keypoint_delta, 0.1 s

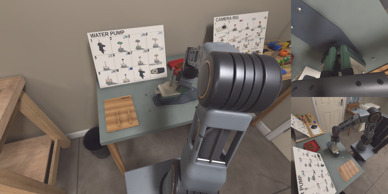R 187 494 482, -3 100 1, -38 0 -92, 9. Base. Head -14 49. Camera 590, 0 75 66, 100 0 0

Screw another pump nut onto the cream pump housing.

R495500495503501485493500515 B500500500
